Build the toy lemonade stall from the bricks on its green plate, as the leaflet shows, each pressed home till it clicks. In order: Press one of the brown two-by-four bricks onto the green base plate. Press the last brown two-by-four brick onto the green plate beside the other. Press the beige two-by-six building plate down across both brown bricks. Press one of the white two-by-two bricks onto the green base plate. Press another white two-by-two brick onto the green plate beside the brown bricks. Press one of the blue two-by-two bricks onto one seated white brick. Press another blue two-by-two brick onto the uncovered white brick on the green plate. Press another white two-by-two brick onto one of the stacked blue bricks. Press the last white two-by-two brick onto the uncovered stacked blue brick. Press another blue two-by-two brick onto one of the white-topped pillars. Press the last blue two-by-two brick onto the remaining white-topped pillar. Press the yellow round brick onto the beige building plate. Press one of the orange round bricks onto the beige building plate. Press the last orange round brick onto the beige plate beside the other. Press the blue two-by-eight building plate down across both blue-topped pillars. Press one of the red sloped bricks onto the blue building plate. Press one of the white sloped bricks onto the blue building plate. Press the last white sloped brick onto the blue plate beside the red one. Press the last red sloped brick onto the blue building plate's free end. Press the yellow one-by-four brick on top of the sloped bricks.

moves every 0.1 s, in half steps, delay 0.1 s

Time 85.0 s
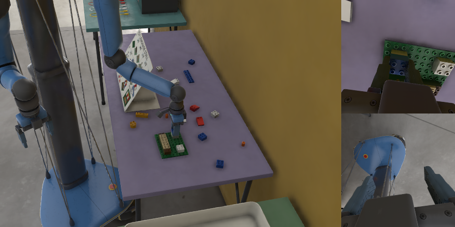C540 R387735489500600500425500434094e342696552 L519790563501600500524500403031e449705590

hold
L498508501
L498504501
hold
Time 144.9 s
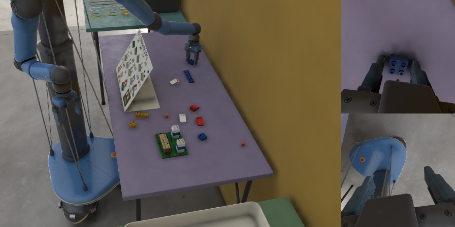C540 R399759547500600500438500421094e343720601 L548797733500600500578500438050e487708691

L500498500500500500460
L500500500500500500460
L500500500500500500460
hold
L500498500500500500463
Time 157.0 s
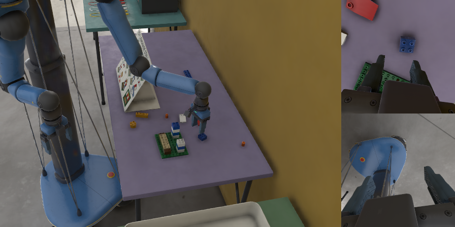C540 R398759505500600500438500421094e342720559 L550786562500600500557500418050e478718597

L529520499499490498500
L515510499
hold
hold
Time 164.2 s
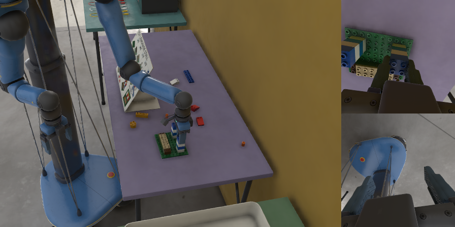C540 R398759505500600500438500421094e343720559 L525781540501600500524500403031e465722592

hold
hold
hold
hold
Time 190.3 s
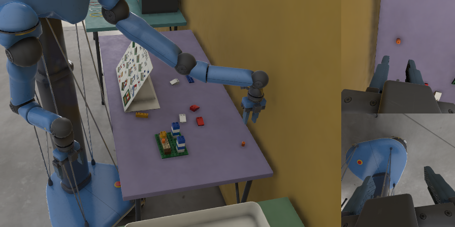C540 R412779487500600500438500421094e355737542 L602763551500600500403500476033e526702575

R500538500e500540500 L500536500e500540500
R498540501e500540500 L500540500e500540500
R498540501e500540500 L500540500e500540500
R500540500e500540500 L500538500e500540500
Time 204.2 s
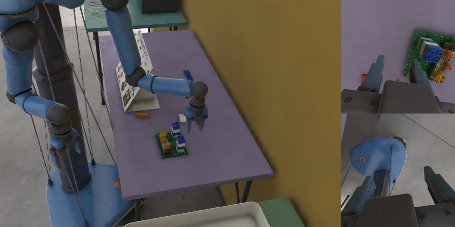C540 R412760487500600500438500421094e356720541 L546774551499600499403499476049e475726587

L589508553
L584508559
L580508564
L575506570
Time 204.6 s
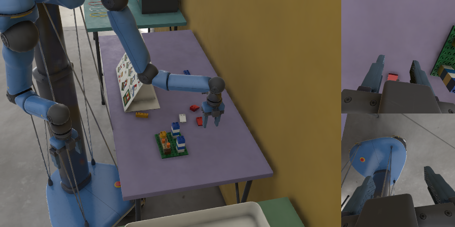C540 R412760487500600500438500421094e356720541 L565776565499600499403499476049e488721587

L569506576
L561508583
L554508588
L543508593
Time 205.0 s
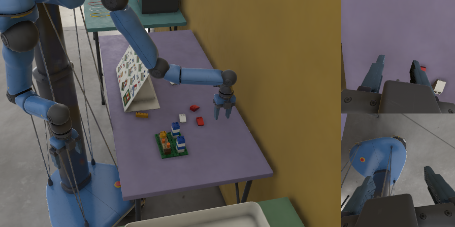C540 R412760487500600500438500421094e356720541 L579778583500600499403499476049e500715593

L533508596
L524508599
L516506602
L508506603
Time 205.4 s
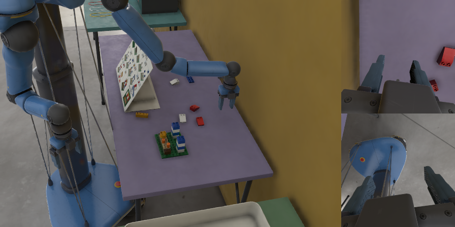C540 R412760487500600500438500421094e356720541 L585780605500600499403500476049e506712601

L502508602
L494508603
L489506602
L483508602
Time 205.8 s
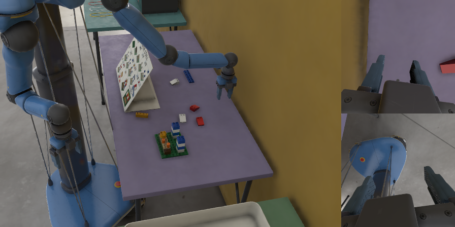C540 R412760487500600500438500421094e356720541 L584782628500600499403500476049e507709611

L478508602
L473506599
L468506597
L464508596
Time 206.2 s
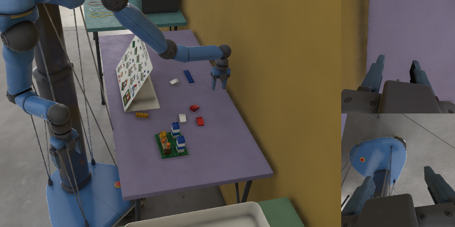C540 R412760487500600500438500421094e356720541 L577784654500600499403500476049e506708621

L459508595
L454508593
L449508590
L444508586500498500500
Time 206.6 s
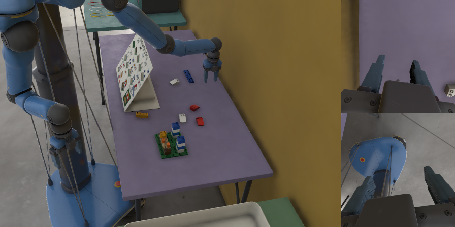C540 R412760487500600500438500421094e356720541 L568786672500600499403500476049e502706631

L438506581
L431506573
L426508564
L430508550
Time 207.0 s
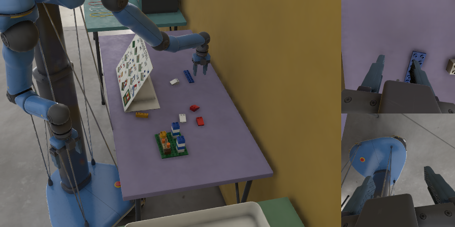C540 R412760487500600500438500421094e356720541 L553787689500600499403500475049e495708638

L440506534
L454504521
L468502512
L483500506
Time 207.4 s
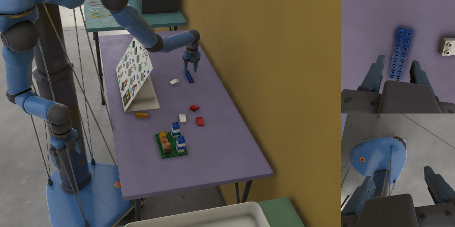C540 R412760487500600500438500421094e356720541 L542788694500600499403500475049e489711638

L494500502
hold
hold
L506514498
L508528498
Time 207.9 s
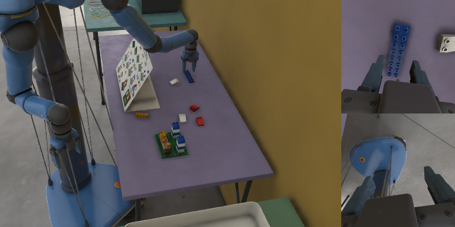C540 R412760487500600500438500421094e356720541 L541789695500600499403500475049e489711638

L506534498
L504532501
L500526500
L500518500
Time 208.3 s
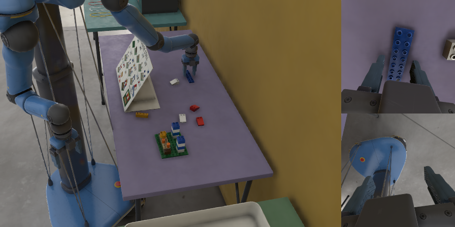C540 R412760487500600500438500421094e356720541 L542796694500600499403500475049e492708641

hold
hold
hold
L500500500500500500460
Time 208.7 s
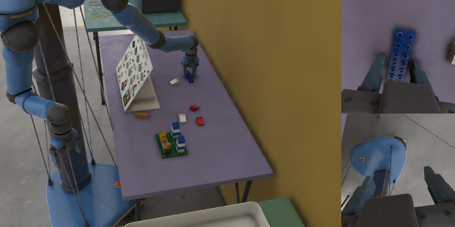C540 R412760487500600500438500421094e356720541 L542798694500600499403500475049e492708641

L500500500500500500460
L500500500500500500460
hold
L500498500500500500463
hold
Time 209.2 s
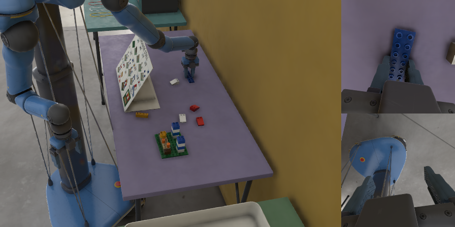C540 R412760487500600500438500421094e356720541 L542798694500600499403500475031e492708641

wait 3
L500500500
hold
hold
L500478500
L504456499
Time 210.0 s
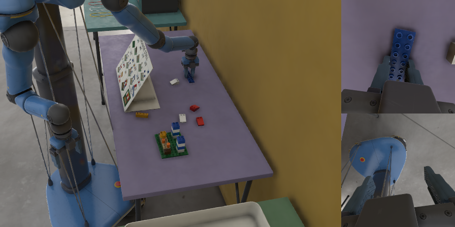C540 R412760487500600500438500421094e356720541 L542798694500600499403500475031e491709640

L513454494
L527462487
L550476471
L570486458
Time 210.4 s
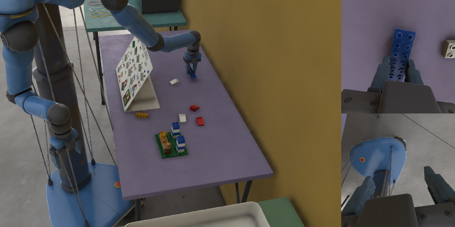C540 R411760487500600500438500421094e356720541 L549788691500600499403500475031e493709638

L576490444
L576490429
L568490419
L559490411
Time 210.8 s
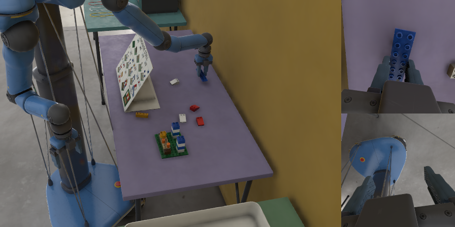C540 R412759487500600500438500421094e356720541 L564786678500600499403500475031e502706633

L552490407
L547490405
L542492402
L539492401
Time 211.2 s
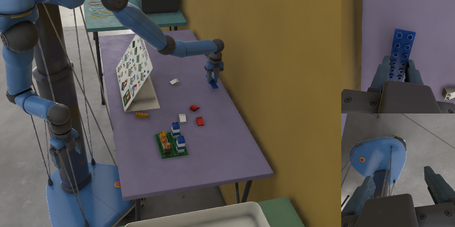C540 R412760487500600500438500421094e356720541 L575784657500600500403500475031e505708623

L534492398
L529490396
L523490396500502500500
L518490395
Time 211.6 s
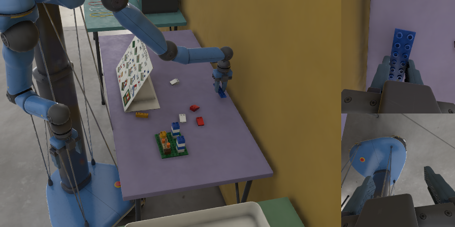C540 R412760487500600500438500421094e356720541 L583782634500600500403500475031e507709612

L514490394
L508492394
L501492394
L493490395
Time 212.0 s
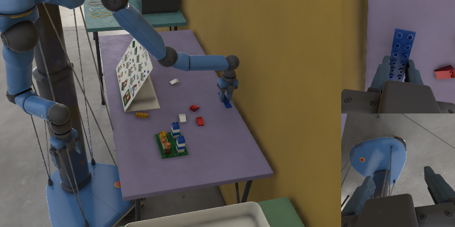C540 R412760487500600500438500421094e356720541 L585780610500600500403500476031e506711602

L483490396
L471492398
L458490402
L447490408
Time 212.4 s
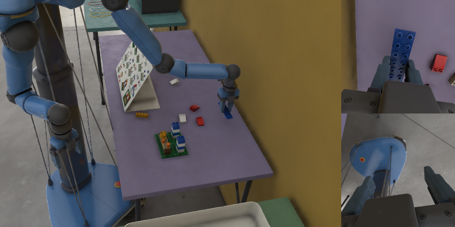C540 R412760487500600500438500421094e356720541 L580778587500600500403500476031e499716593

L435492418
L425492425
L416492435
L410492443
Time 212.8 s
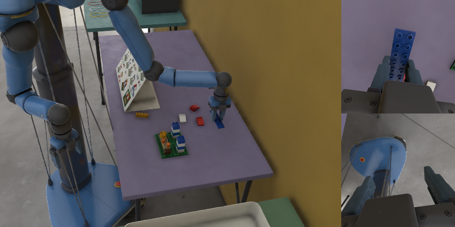C540 R412760487500600500438500421094e356720541 L563776567501600500403501476031e485722589

L406492451
L404490456
L403492460
L405494466
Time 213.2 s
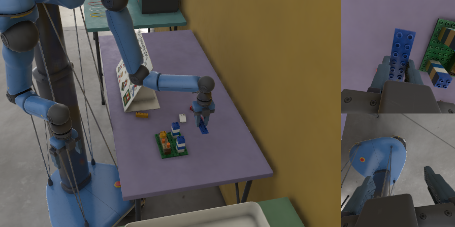C540 R412760487500600500438500421094e356720541 L544774558501600500403501476031e469727590

L414496473
L427498477
L446500484
L465500490
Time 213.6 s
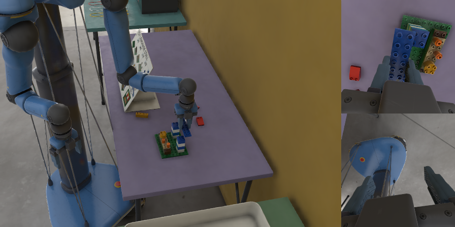C540 R412760487500600500438500421094e356720541 L526773552501600500403500476031e458729594

L482500495
hold
hold
hold
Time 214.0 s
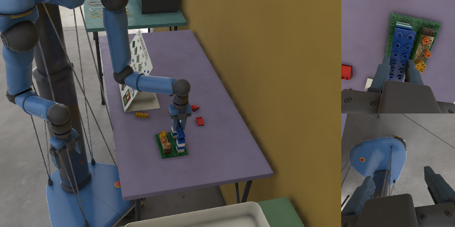C540 R412760487500600500438500421094e356720541 L523773551500600500403500476031e457729594

L500504500
L498508501
L499512503
L500512500
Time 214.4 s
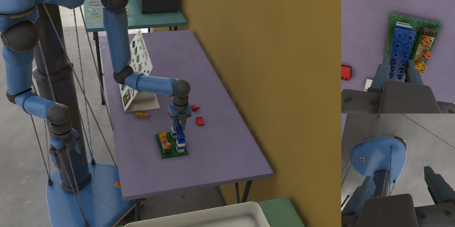C540 R412760487500600500438500421094e356720541 L522775551500600500403500476031e456729595

L502510499
L502506499
L501504497
L499506498
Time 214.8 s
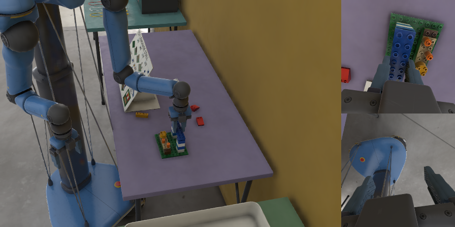C540 R412760487500600500438500421094e356720541 L523776551500600499403500476031e457729595

L498508501
L498512501
L499518503
L499526503
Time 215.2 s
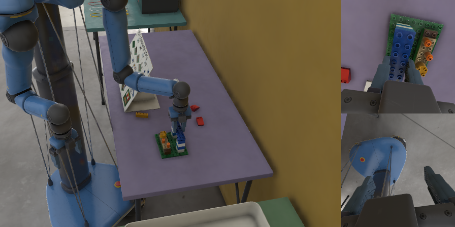C540 R411760487500600500438500421094e356720541 L523776551500600499403500476031e457729595

L498530501
L498534501
hold
hold
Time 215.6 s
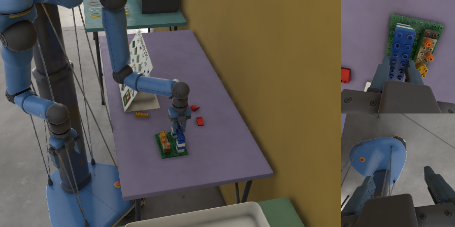C540 R411760488500600500438500421094e356720541 L523778551502600498403501476031e456729595

L499518503
L499510503
L499508503
hold
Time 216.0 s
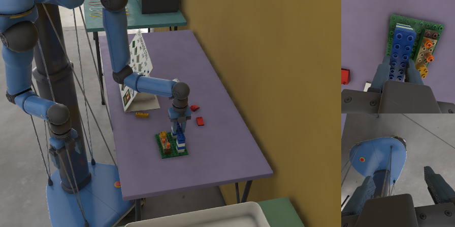C540 R411760487500600500438500421094e356721541 L523778551501600499403500476031e456730595

hold
L498508501503500501510
L498508501503500501508
hold
hold
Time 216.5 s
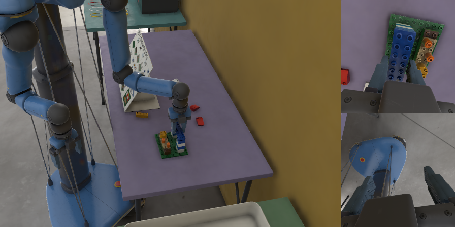C540 R412760487500600500438500421094e356721541 L522779551500600499403500476039e456730595

L502498499
L500486500
L499476503
L500474500
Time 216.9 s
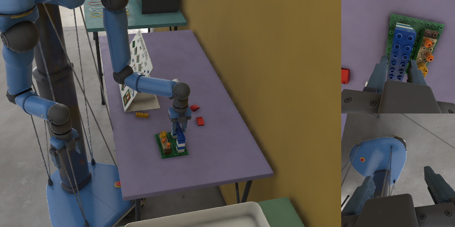C540 R412759487500600500438500421094e356720541 L522776551500600500403500476039e456729595

L500476500
L500486500
hold
L500500500
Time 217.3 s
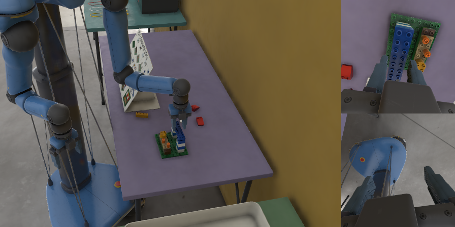C540 R412759487500600500438500421094e356720541 L523773551500600500403500476039e457729594

L500500500500500500461
hold
hold
hold
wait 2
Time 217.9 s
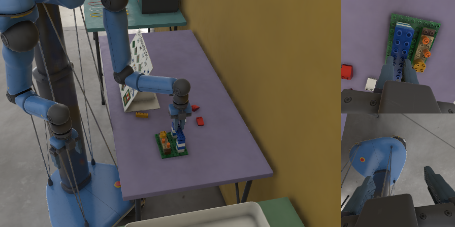C540 R412759487500600500438500421094e356720541 L523773551500600500403500476005e457729594

hold
hold
L500504500
L500510500
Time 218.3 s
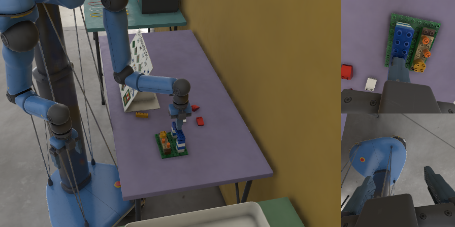C540 R412759487500600500438500421094e356720541 L523773551500600500403500476000e457729594

L501516502
L501518502
L500524500
L500530500
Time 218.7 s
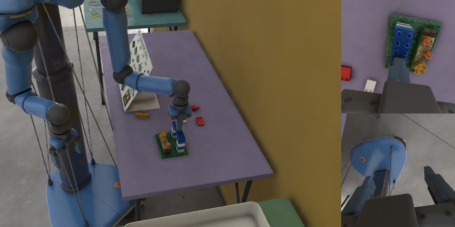C540 R411759487500600500438500421094e356720541 L523774551501600499403501476000e457729595

L501536502
R506500498 L501540502
L501542502
hold
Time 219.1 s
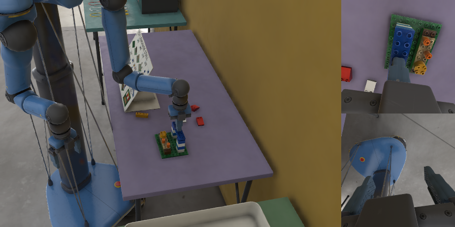C540 R411760488500600500438500421094e356720541 L523774551502600498403501476000e457729595

L501534502
L501518502
L501510502
hold
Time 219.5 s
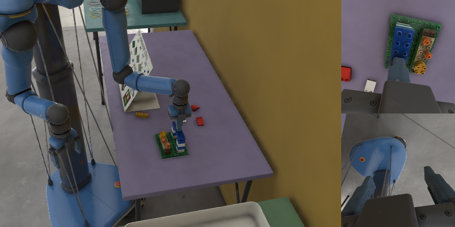C540 R411760487500600500438500421094e356721541 L523774551500600499403500476000e457730595

hold
hold
L500506500
L500504500
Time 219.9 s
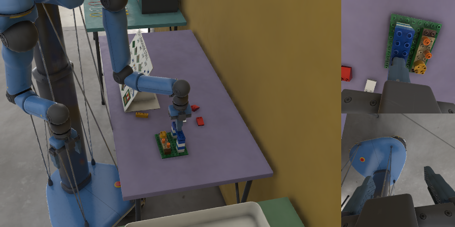C540 R411759487500600500438500421094e356720541 L523774551501600499403500476000e457729595

L500512500
L500524500
L500534500
L501542502
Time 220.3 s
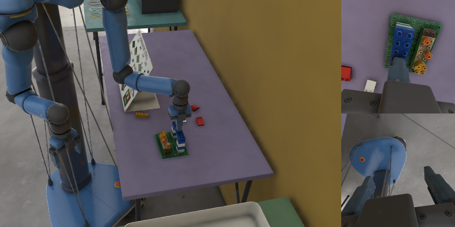C540 R411759488500600500438500421094e356720541 L523774551502600498403501476000e457729595

L501548502
L501550502
L501552502
L501548502
L508506498501500502510
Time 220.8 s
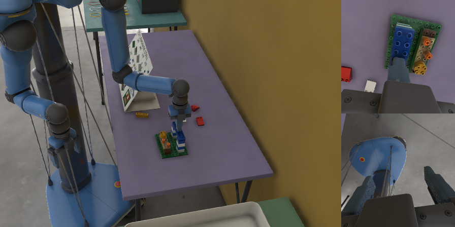C540 R410760488500600500438500421094e356720541 L523774551502600498403501476000e457729595

R510500497 L508506498501500502505
L508506498
hold
hold
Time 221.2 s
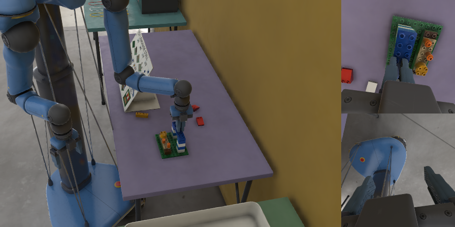C540 R412760487500600500438500421094e356721541 L524775550500600498403500476003e457730594

hold
L500492500502500499500
L501484502504500501540
L502486499503500501540
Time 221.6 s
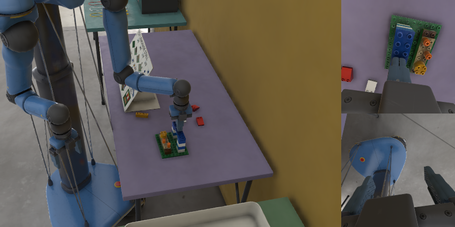C540 R412759487500600500438500421094e356720541 L524773551501600500403501476000e457729594

L500494500500500500540
L498498501500500500538
hold
hold
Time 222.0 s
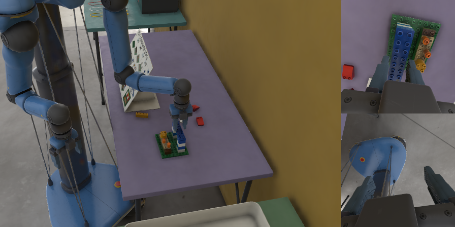C540 R411759487500600500438500421094e356720541 L523772551500600500403500476043e458729594

hold
hold
L499502503
L497504505
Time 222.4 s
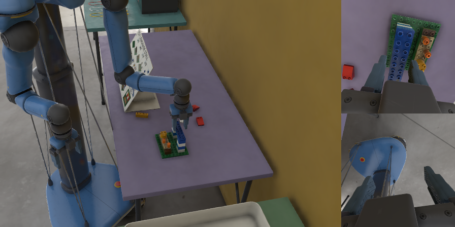C540 R412760487500600500438500421094e356720541 L523773551500600500403500476043e458729594

L497510505
L499514503
L500516500
L500516500
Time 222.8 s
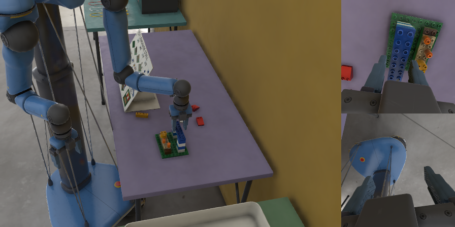C540 R412760487500600500438500421094e356720541 L523775552500600500403500476043e457729594

hold
hold
L500500500499498498460
L500500500500498500460
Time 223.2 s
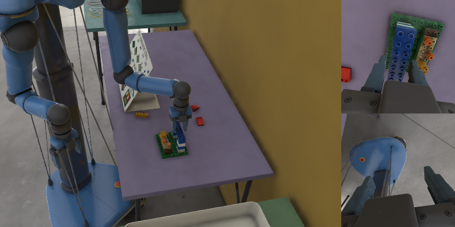C540 R412760487500600500438500421094e356720541 L523776552501600500403501475043e456729595

L500500500500500500460
L500500500500500500460
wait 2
L500500500
L500494500
